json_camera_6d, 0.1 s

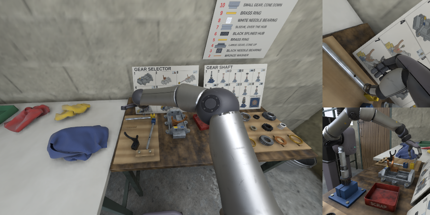R -101 26 638, 3 75 66, -8 -66 75, 25, tips 13 21 104, 18 58 105, 4 59 106, -10 59 102. Base. Camera 519, 0 -75 -67
{"arm": {"position": [-0.101, 0.026, 0.638], "rotation": [-0.996, 0.080, -0.038, -0.081, -0.660, 0.747], "gripper": 0.025, "thumb": [0.013, 0.021, 0.104], "index": [0.018, 0.058, 0.105], "middle": [0.004, 0.059, 0.106], "ring": [-0.010, 0.059, 0.102]}, "base": [0.000, 0.000, 0.000]}

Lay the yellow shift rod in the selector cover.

{"arm": {"position": [-0.103, 0.033, 0.645], "rotation": [-0.997, 0.074, -0.031, -0.072, -0.659, 0.748], "gripper": 0.026, "thumb": [0.013, 0.021, 0.104], "index": [0.018, 0.059, 0.105], "middle": [0.004, 0.059, 0.106], "ring": [-0.010, 0.059, 0.102]}, "base": [0.000, 0.000, 0.000]}
